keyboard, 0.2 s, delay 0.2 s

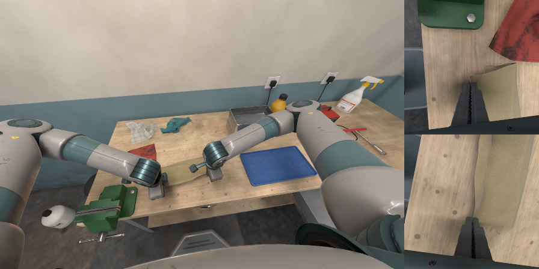R 35 642 308, -5 98 19, -27 -20 94, 3. L -187 643 239, -5 98 18, -28 -19 94, 2. Base. Head -8 48. Camera 1577, 0 75 67, 100 0 0

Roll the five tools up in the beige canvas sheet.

L> x2
